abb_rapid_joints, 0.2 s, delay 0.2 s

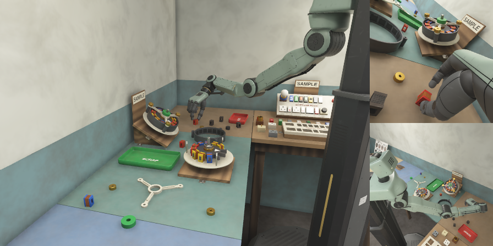R joints -4 50 44 51 -100 -94, 693 212 45, -6 23 -97, -24 94 24, 19, tips 20 29 149, 20 83 150, 8 52 89, -13 48 79. Torso joints 575. Base. Camera -581 990 512, 83 -46 -32, -48 -87 0
MoveAbsJ [-4.1,49.7,43.7,50.7,-100.2,-93.8], vmax, fine, tool0;
g_MoveTo 19.1;
Set_thumb [19.5,29.4,148.6];
Set_index [19.8,83.2,150.3];
Set_middle [8.2,52.1,89.4];
Set_ring [-13.4,48.1,79.5];
Set_torso [574.8];
Set_base [0.0,0.0,0.0];

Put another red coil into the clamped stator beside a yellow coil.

MoveAbsJ [-4.1,49.7,42.4,50.4,-99.2,-94.9], vmax, fine, tool0;
g_MoveTo 19.0;
Set_thumb [19.4,29.6,148.6];
Set_index [19.2,83.4,150.3];
Set_middle [8.0,52.2,89.4];
Set_ring [-13.7,48.9,78.7];
